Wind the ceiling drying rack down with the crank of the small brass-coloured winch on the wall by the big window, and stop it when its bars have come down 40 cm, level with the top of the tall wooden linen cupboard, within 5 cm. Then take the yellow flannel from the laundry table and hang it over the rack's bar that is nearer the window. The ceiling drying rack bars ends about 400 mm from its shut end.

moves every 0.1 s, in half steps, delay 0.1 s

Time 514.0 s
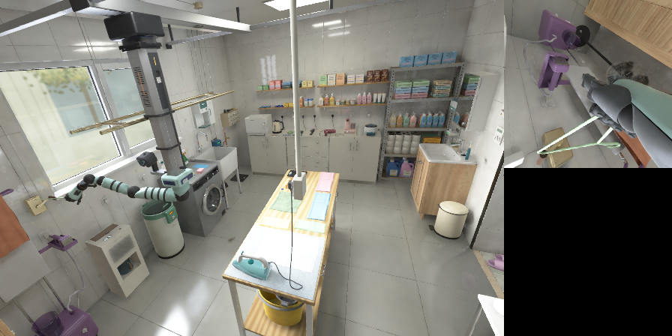C524 R129693637410521538484566426000t560597579i522552575m505553575r488551576l471549568e248698642

R488516529509496496500
R490518529510496498500
R489516527508496500500
R489522525508496498500
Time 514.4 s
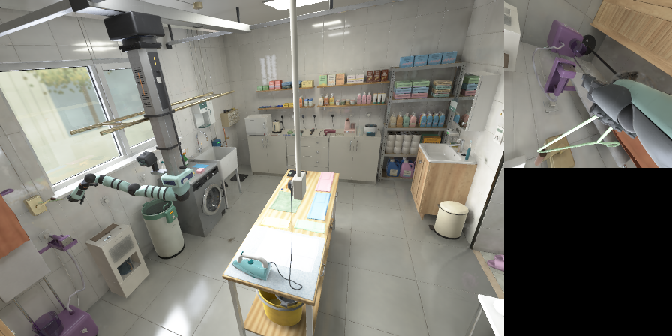C524 R130696640409523535491571430000t560597579i522552575m505553575r488551576l471549568e248696645

R488520523508496500500
R488520521508496500500
R488520521508494500500
R488518519509494502500
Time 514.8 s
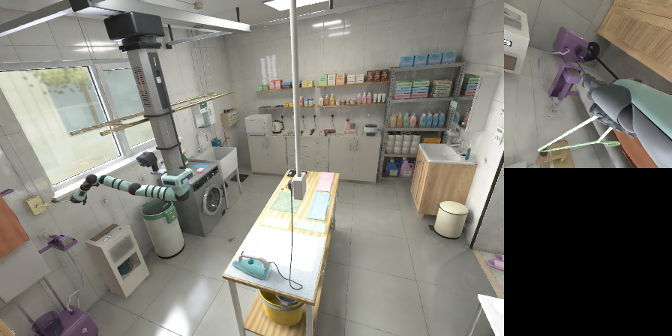C524 R130701643408525532497575434000t560597579i522553575m505553575r488551576l471549568e248695647

R489522517509496502500t499501500
R489522515509496502500
R487520515509494502500
R486520513509496502500
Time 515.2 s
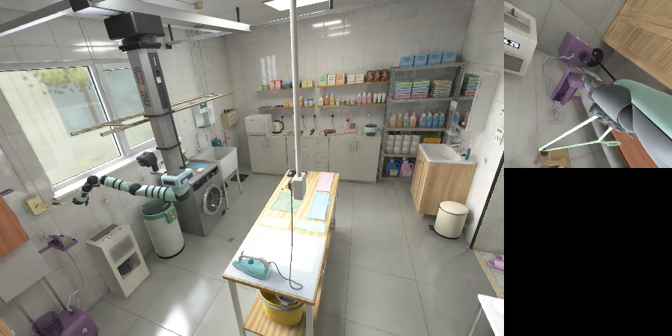C524 R131705644408525529501578438000t560598579i522553575m505553575r488551576l471549568e248698648

R488522511509496502500
R488522509507496505500
R488520511507496505500
R489512508
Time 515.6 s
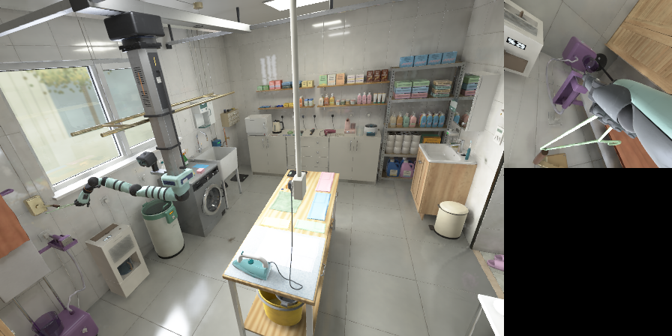C524 R131709645407524526505581442000t560598579i522553576m505553575r488552576l471549568e248701649

Rt499500500
hold
hold
R489510504503500504500
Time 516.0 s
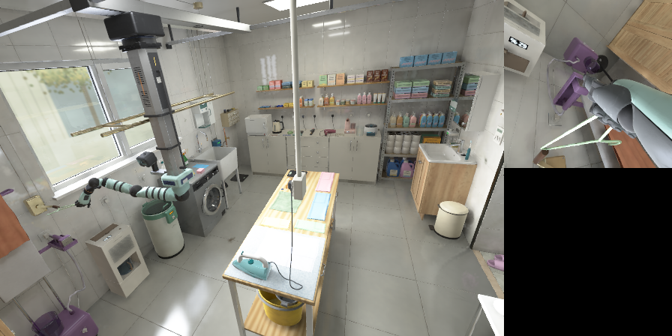C524 R131710645406524525505582443000t559598579i522553576m505553575r488552576l471549568e248702649

R489518504507496503500
R489522504507496503500
R488520502505498505500
R488522501503498505500
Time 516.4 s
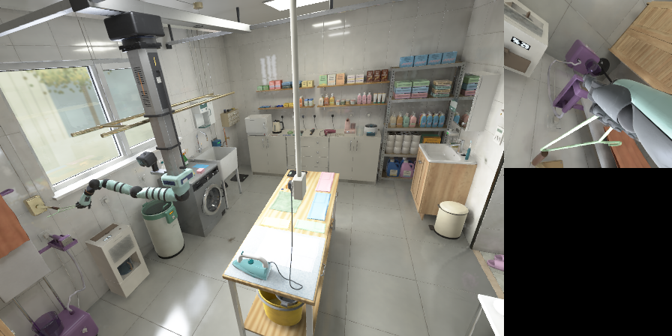C524 R130714644405523523507584446000t559598579i522553576m505553575r488551576l471549568e247706649

R488522501503498505500
R486522503503498505500
R486522501503498505500
R485520499
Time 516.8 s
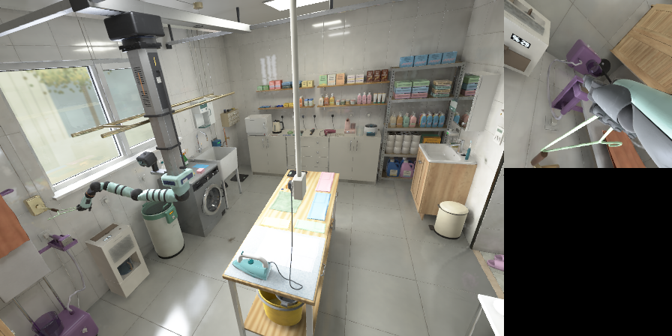C524 R130719643404521520508585448000t559598579i522553576m505553575r488551576l471549568e247712649

R487520497501500506500
R485520497499498506500
R485520499499500506500
R485518497499500506500
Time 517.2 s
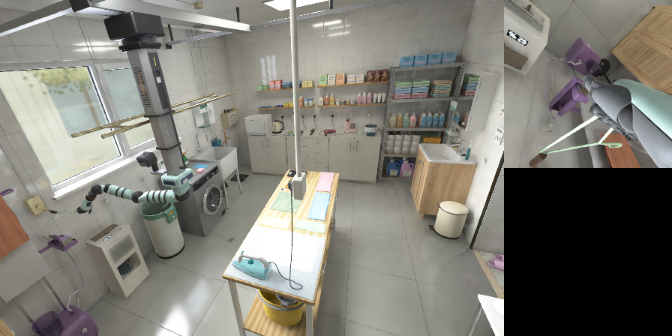C524 R129724642403519518507585448000t559598579i522553576m505553575r488551576l471549568e247717649

R485520495499500506500
R485516495497502507500
R484518493497502507500t501500500
R482516493498502509500m500500499
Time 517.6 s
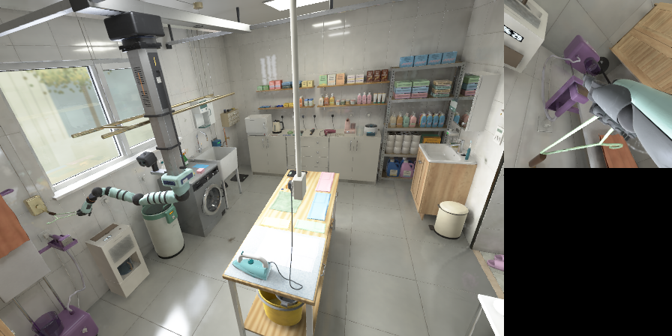C524 R128728639403516516505584446000t559598579i522552575m505553575r488551576l471549568e247722648

R482516493496502509500
R482514492495502507500
R482512492495502507500
R483506497
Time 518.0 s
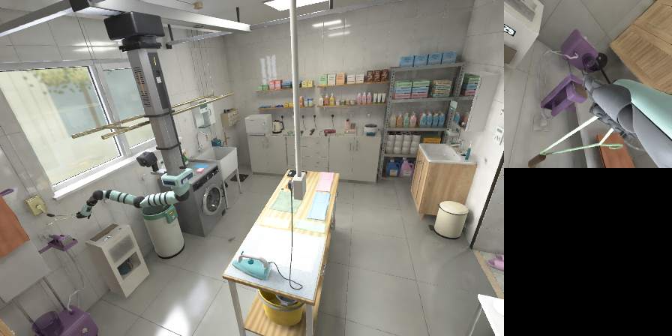C524 R127732636402513514502582443000t560598579i522552575m505553574r488551576l471549568e248728647

hold
hold
R489510488493508508500
R494522471488512511500
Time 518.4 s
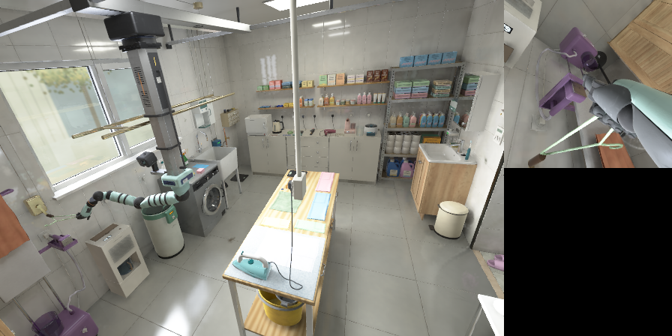C524 R126733635402511515500581442000t560598579i522552575m505553574r488551576l471549568e248731646

R500520471491510508500t501500500
R508510480496506503500
R524506479502504500500
R537498480507506503500
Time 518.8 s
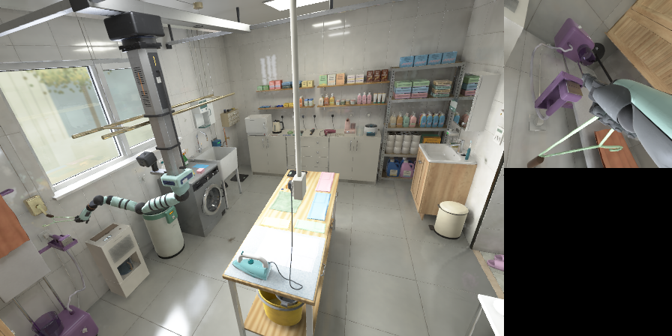C524 R129736630402509520495579439000t561598579i522552576m505553574r488551575l471549568e250741641

R534480497514504509500
R526460517524502515500
R526450527526502517500t500499500
R534454524526500515500
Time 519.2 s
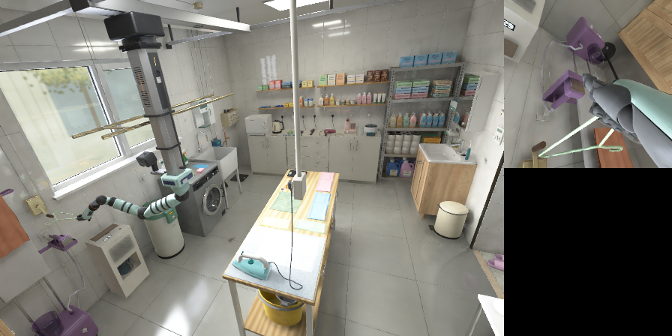C524 R135728632403497522486587452000t560598579i522552576m505553574r488551575l471549568e254751638

R541458522525500513500
R547462521523500514500
R553468520521498512500
R552474524518498508500
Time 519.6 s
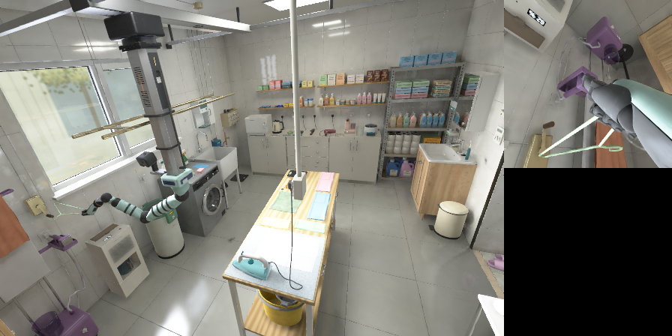C524 R146719635403484519479592468000t560597579i522552576m505553574r488551575l471549568e258759635

R533494548513504503500
R512514575506510499500
R504524589502514498500
R506524589502514498500
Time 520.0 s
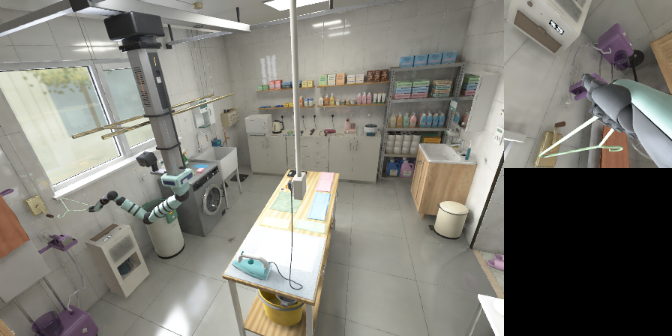C524 R151721649404483523477594474000t560597579i522552576m505553574r488551575l471549568e260763640

R507524584501512496500
R510524586501512496500
R512526585501512496500
R515526583501512496500
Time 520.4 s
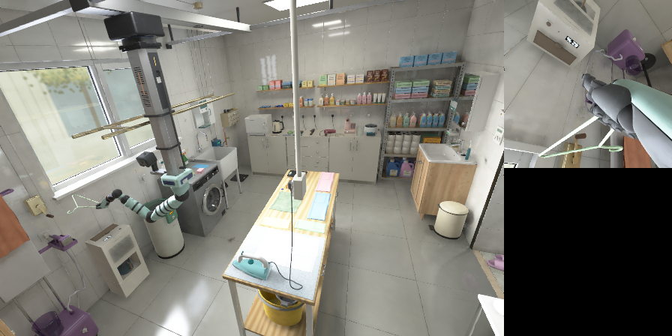C524 R153726668406486532478595477000t560597579i522552576m505553574r488551575l471549568e262765648

R517524582501512496500
R519524582501512494500
R523526581501512494500
R525524581501514496500
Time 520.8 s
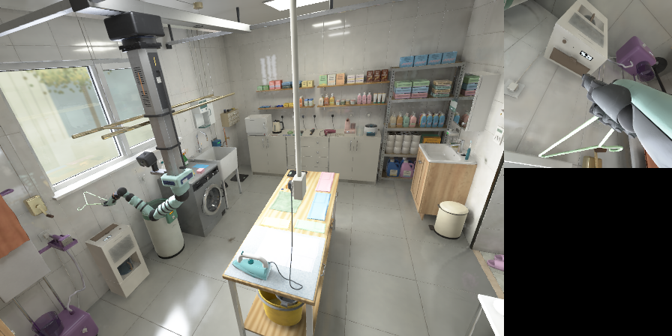C524 R158732686409490540480596480000t560597579i522552576m505553574r488551575l471549568e265767656

R527524580499514496500
R526522574499512496500
R516514546
R505504515
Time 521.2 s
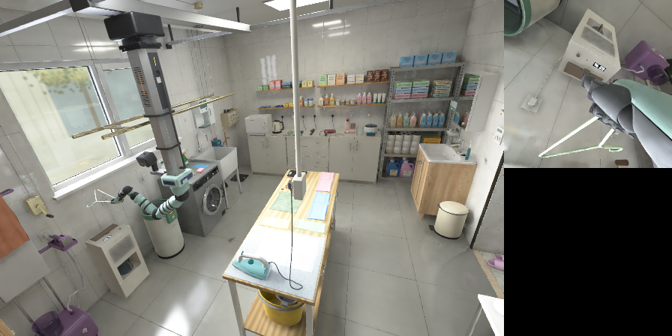C524 R163737701412492547481596482000t561597579i522552576m505553574r488551575l471549568e268769662

R500500500500500500500
hold
B499499500
B491498500
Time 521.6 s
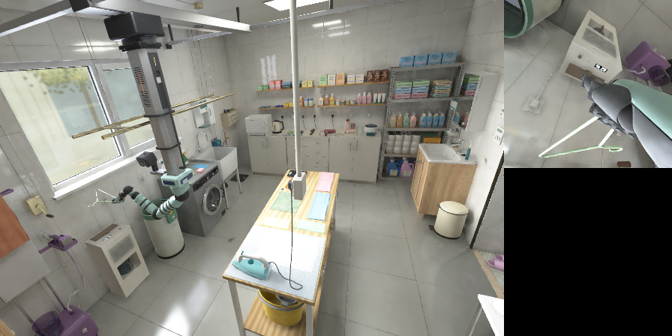C524 R163737701412492547481597482000t561597579i522552576m505553574r488551575l471549568e269769662

B477496500
B462493500
B453491501
B451490501
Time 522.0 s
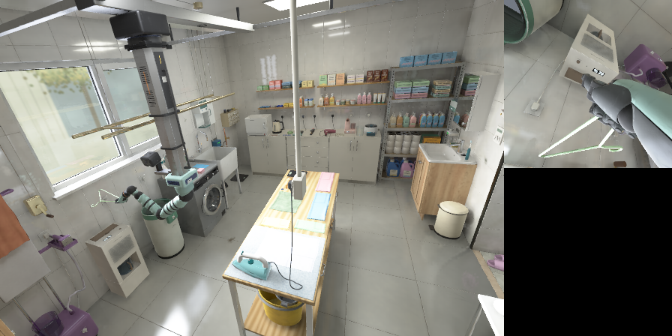C524 R178737698412492547481597482000t561597579i522552576m505553574r488551575l471549568e283769659

B456491501
B467494500
B483497500
R496496501
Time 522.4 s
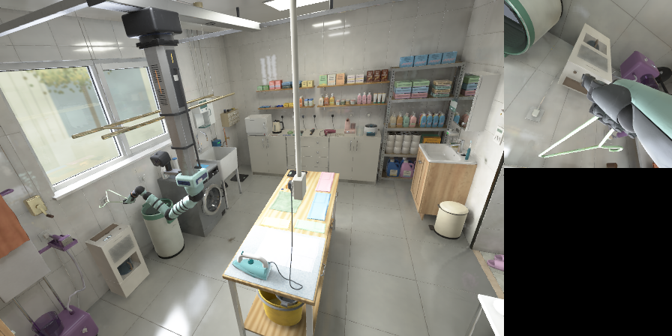C524 R193737694412492547482597482000t561597579i522552576m505553574r488551575l471549568e298769655

hold
hold
hold
hold
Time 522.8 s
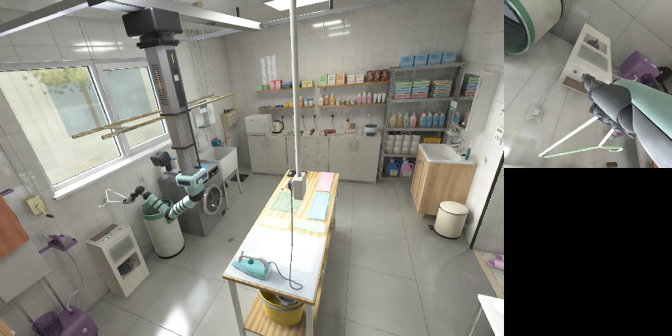C524 R192737694412492547481597482000t561597579i522552576m505553574r488551575l471549568e298769655

hold
R500496500
R500488500e500488500
R500476500e500474500
R500464500e500464500
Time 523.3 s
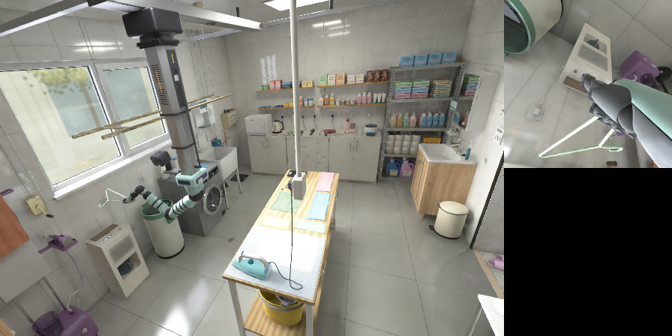C524 R192734694412492547481597482000t561597579i522552576m505553574r488551575l471549568e298766655

R500456500e498458500
R500448500e496452501
R500452500e498454500
R500454500e498456500
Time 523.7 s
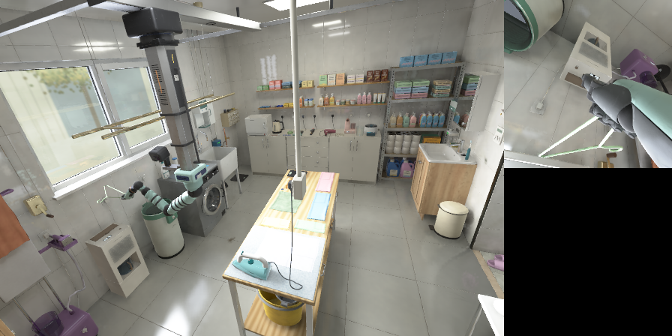C524 R192723694412492547481597482000t561597579i522552576m505553574r488551575l471549568e297756655

R500460500e500460500
R500462500e500460500
R500462500e500460500
R500460500e500460500
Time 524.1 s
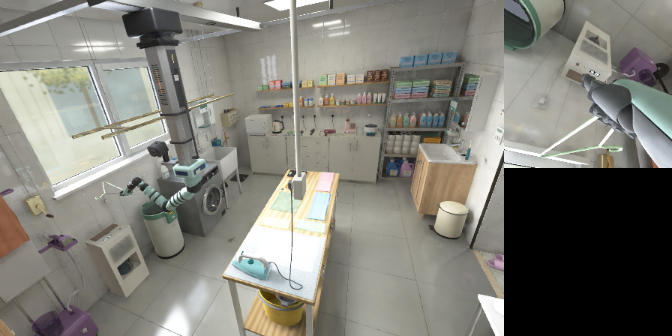C524 R192714694412492547481597482000t561597579i522552576m505553574r488551575l471549568e297747656

R500458500e500460500
R500458500e500458500
R500458500e500458500
R500458500e500458500
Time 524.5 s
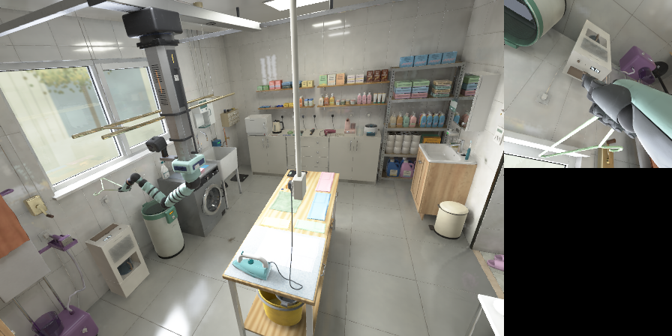C524 R192705694412492547481597482000t561597579i522552576m505553574r488551575l471549568e297738656

R500458500e500458500
R500460500e500460498
R500468500e504466497
R500480500e504474499
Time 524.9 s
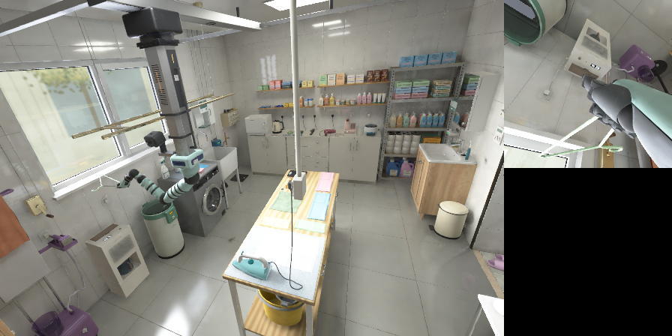C524 R192696694412492547481597482000t561597579i522552576m505553574r488551575l471549568e297729655

hold
hold
hold
hold
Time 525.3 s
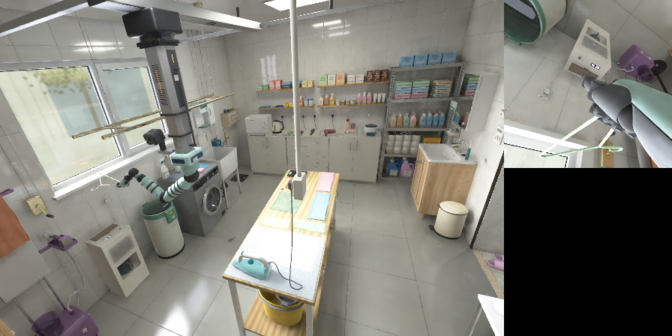C524 R192695694412492547481597482000t561597579i522552576m505553574r488551575l471549568e298728655

hold
R500498500
B499496497
B497488490
B494479483
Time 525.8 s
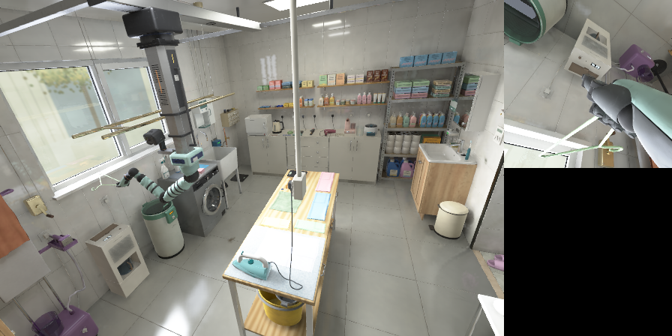C524 R193695696412492547481596482000t561597579i522552576m505553574r488551575l471549568e299727658

B491470477
B488462471
B486456466
B484450461
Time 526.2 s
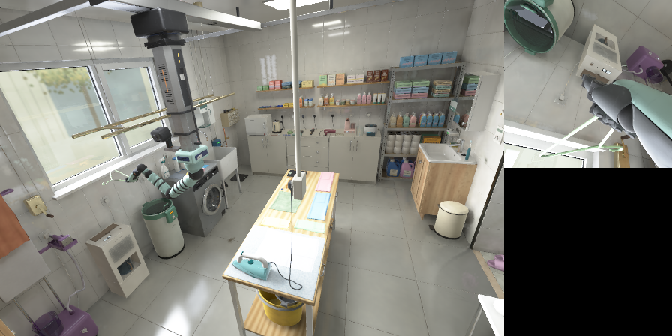C524 R209695721416492554480596483000t561597579i522552576m505553574r488551575l471549568e313727677

B483445457
B481441454
B479438452
B478436450
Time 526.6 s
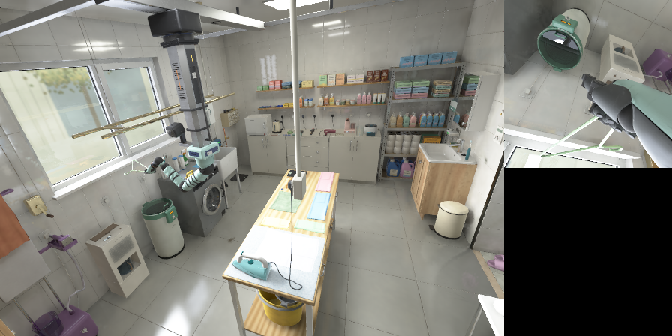C524 R246695766426492566478597487000t561597579i522552576m505553574r488551575l471549568e339727704

B478436449
B479437449
B480438450
B480440453
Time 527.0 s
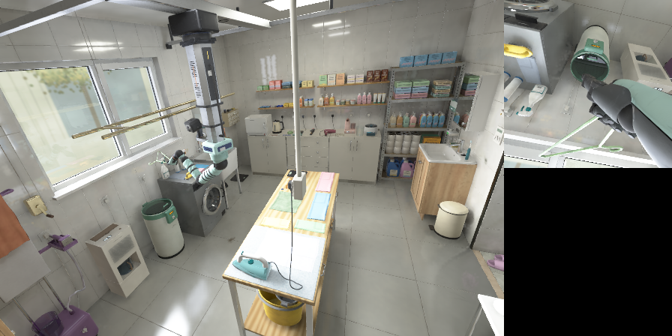C524 R284695801435492576476597490000t561597579i522552576m505553574r488551575l471549568e372727729

B481443456
B483448460
B486455464
B488462469
